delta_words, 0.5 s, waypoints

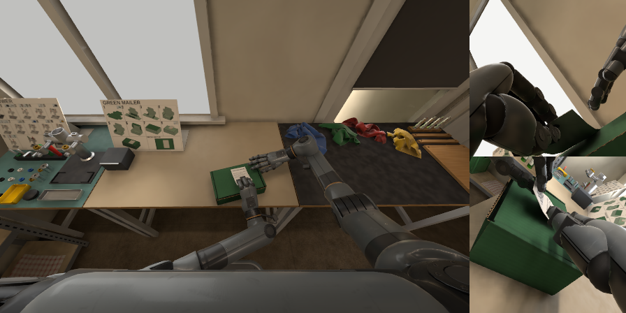R 170 677 440, -24 97 0, -97 -24 -5, 28, tips 58 103 74, 33 143 97, 6 153 101, -22 144 97. L 45 633 349, -26 44 86, 11 90 -42, 0, tips 17 -41 123, 24 -53 124, 6 -55 123, -13 -52 120. Base. Head 0 52. Camera 1548, 0 79 61, 100 0 0

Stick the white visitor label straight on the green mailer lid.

R left 36 down 22 near 10 ccw 1 close 1t500499500i500500500m500499501r500500500 L cw 1t502490497i499508497m500504498r500501499 B500500500 E500500
